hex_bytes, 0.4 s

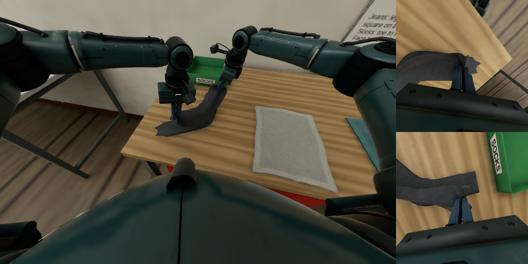R 102 346 531, -21 95 23, 30 -16 94, 4. L -81 346 347, -16 99 -4, -95 -16 -25, 4. Base. Head -5 52. Camera 1276, 0 79 61, 100 0 0

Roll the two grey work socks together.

87B8479E06F38067B3F2A7158559B86FD7F97FBFFF800800800800800
